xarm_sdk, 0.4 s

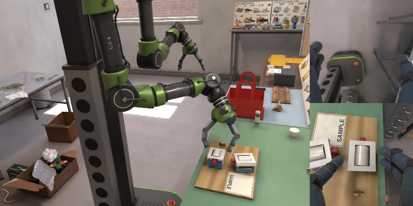R 421 -160 80, -12 -64 -76, -99 2 14, 62, tips 0 -40 145, 12 38 147, -12 41 147. L 224 548 140, 4 10 -99, 99 -17 3, 126, tips 0 75 145, 12 -74 147, -12 -74 147. Base. Camera 457 -997 648, -27 87 -42, 96 26 -8
right.set_servo_cartesian([420.6, -160.3, 79.7, 169.7, -39.2, -84.3])
right.set_gripper_position(420)
right.move_thumb(0.0, -40.0, 145.4)
right.move_index(11.5, 37.7, 146.6)
right.move_middle(-11.5, 41.1, 146.7)
left.set_servo_cartesian([223.6, 548.3, 139.6, 178.5, -6.1, 80.4])
left.set_gripper_position(850)
left.move_thumb(0.0, 75.2, 145.4)
left.move_index(11.5, -74.1, 146.5)
left.move_middle(-11.5, -74.1, 146.5)
base.move(0.0, 0.0, 0.0)

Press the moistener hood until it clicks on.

right.set_servo_cartesian([420.1, -162.2, 81.2, 170.0, -39.4, -84.1])
right.set_gripper_position(309)
right.move_thumb(0.0, -30.1, 145.4)
right.move_index(11.5, 28.3, 146.7)
right.move_middle(-11.5, 29.4, 146.6)
left.set_servo_cartesian([223.8, 548.4, 139.5, 178.5, -6.2, 80.4])
base.move(0.1, 0.1, 0.0)
